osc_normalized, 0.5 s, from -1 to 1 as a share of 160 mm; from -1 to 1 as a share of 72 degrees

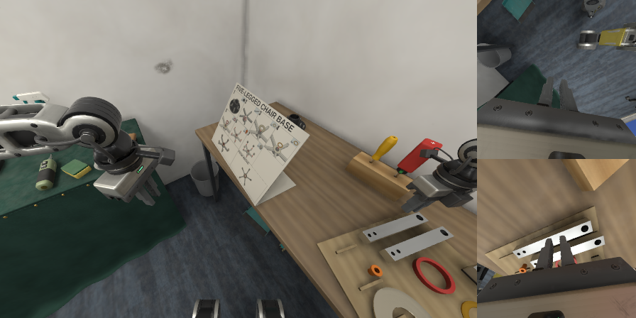R 337 -495 105, -4 0 -100, 9 -100 0, 14. L 324 213 184, -1 -3 -100, -98 20 1, 14. Base. Head 0 46. Camera 120 0 528, 69 0 -72, 0 -100 0

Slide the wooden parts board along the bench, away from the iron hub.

[-0.143, 0.064, 0.125, 0.002, -0.013, -0.072, 0.74, -0.014, -0.600, -0.440, -0.015, -0.004, 0.548, 0.75, 0.000, 0.000, 0.000, 0.000, 0.000]
